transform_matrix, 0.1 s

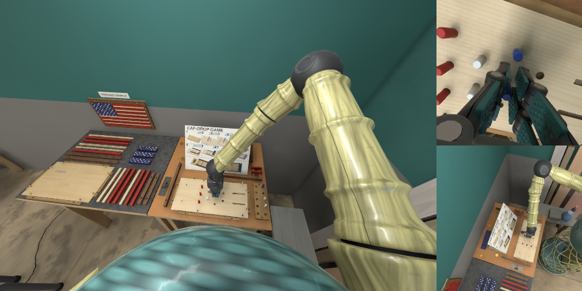R 507 88 906, 0 0 -100, 5 -100 0, 11. Base. Camera 130 12 1685, 69 11 -72, 16 -99 0
matrix: 0.998 0.055 -0.004 0.507 0.055 -0.998 0.003 0.088 -0.004 -0.004 -1.000 0.906; gripper: 0.011
base: 0.000 0.000 0.000

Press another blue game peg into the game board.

matrix: 0.998 0.055 -0.003 0.507 0.055 -0.998 0.003 0.088 -0.003 -0.003 -1.000 0.900; gripper: 0.000
